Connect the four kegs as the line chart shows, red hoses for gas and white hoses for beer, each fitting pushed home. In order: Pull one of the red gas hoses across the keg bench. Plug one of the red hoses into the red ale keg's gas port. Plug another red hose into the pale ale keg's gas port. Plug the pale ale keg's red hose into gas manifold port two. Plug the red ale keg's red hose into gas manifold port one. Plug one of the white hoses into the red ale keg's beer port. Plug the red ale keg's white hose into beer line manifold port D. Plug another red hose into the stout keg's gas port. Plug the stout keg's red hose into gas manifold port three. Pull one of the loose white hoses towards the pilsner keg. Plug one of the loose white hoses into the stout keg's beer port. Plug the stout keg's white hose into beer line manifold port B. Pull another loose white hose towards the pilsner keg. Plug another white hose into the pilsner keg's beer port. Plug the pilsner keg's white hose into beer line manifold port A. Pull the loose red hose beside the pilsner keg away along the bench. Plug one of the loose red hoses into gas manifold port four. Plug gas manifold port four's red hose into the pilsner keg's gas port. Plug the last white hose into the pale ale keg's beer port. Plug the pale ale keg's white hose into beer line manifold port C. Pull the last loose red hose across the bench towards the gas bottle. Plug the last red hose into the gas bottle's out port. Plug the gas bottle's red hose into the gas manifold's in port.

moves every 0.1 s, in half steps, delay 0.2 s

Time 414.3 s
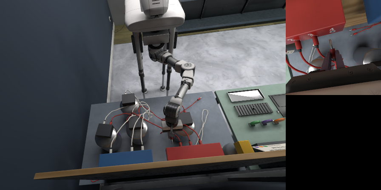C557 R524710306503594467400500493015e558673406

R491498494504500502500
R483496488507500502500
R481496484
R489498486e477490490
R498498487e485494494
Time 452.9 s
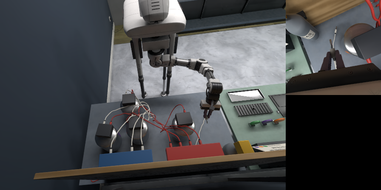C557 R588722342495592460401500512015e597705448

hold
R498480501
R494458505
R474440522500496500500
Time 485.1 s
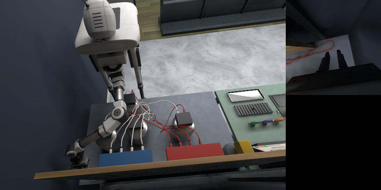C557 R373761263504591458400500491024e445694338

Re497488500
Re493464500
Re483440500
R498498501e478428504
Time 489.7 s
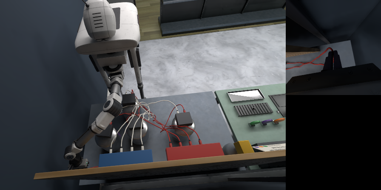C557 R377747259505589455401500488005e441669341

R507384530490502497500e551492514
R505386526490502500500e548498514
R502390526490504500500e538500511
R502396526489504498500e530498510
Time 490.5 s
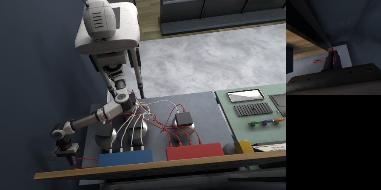C557 R379703270503581441400500494005e457665346

R497414520489506498500e504500502
R497412520487506500500e504498502
R497408520487506500500
R495402524484508499500
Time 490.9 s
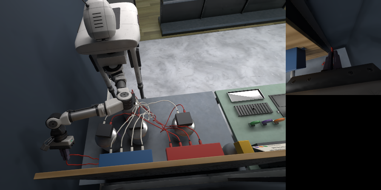C557 R378685274501575434400500499005e459664347

R495396526484508499500e502482509
R494390529483508500500e499482508
R496386531481508502500e498470514
R495380534480510500500e496474511
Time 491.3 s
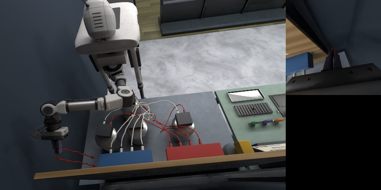C557 R377664280497568427400500504005e459660349

R495378536478510501500e490478507
R497382540480510503500e495470514
R502384546480510503500e502460523
R509386558481510502500e512458529
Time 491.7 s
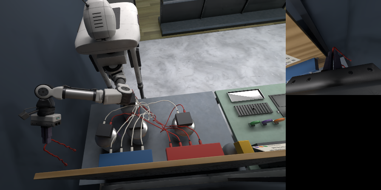C557 R377637288490555417401500512005e458654351

R513392570481510502500e506474518
R518400581484510502500e506486511
R525412586485510504500
R528422587487510502500
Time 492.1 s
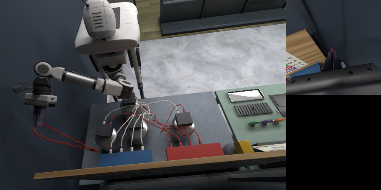C557 R379618301483546413402500519005e459648355

R524434579488508501500
R517450560491506502500
R512468536494504502500
R508486517
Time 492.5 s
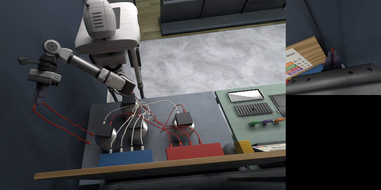C557 R384604317477538410403500525005e462644359

R502496506
hold
hold
hold
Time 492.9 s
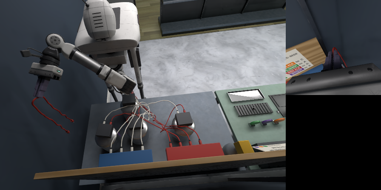C557 R385602319476537410403500526005e463644360

hold
hold
hold
hold
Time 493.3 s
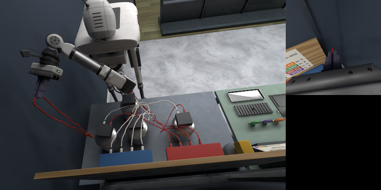C557 R385602319476537410403500526005e463644360

hold
hold
hold
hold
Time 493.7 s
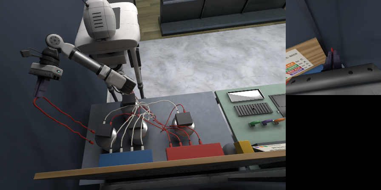C557 R385602319476537410403500526005e463644360

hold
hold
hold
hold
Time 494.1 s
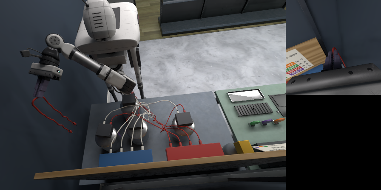C557 R385602319476537410403500526005e463644360

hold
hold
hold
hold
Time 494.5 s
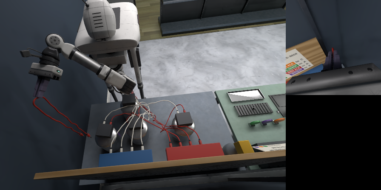C557 R385602319476537410403500526005e463644360

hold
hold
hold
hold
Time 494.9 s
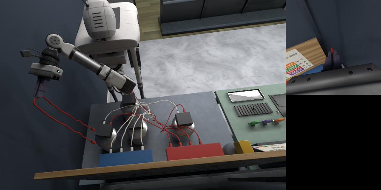C557 R385602319476537410403500526005e463644360

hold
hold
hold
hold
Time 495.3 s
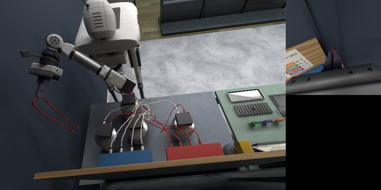C557 R385602319476537410403500526005e463644360

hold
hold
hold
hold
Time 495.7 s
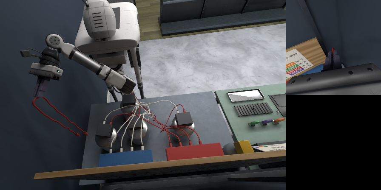C557 R385602319476537410403500526005e463644360

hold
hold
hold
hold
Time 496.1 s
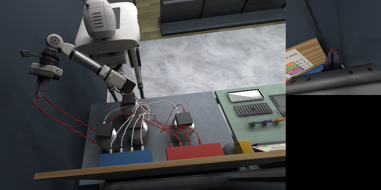C557 R385602319476537410403500526005e463644360

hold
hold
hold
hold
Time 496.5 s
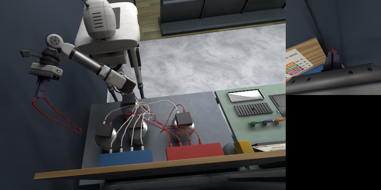C557 R385602319476537410403500526005e463644360

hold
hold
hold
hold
